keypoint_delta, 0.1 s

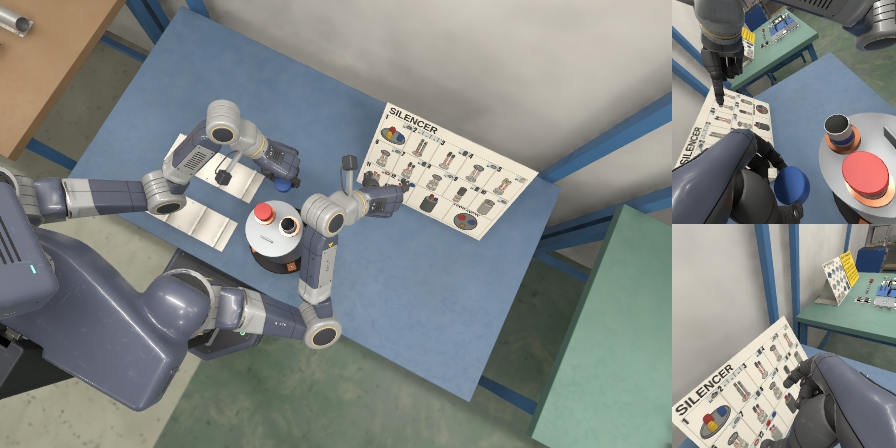R 125 924 276, 14 76 63, 98 0 -22, 44, tips 15 7 125, 15 87 126, 6 44 74, -10 40 66, -21 39 60. L -121 988 287, -2 100 -8, -96 0 29, 23, tips 15 -20 124, 16 -70 125, 7 -45 63, -10 -43 55, -22 -42 51. Base. Camera 1260, 1 98 18, 100 -1 0

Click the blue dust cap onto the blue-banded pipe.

R500500500504500499495500501t500500500i500500500m500500500r500500500l501500499 L507475458513499498481499499t502484497i502516496m500500501r500501500l500500500 B500500500
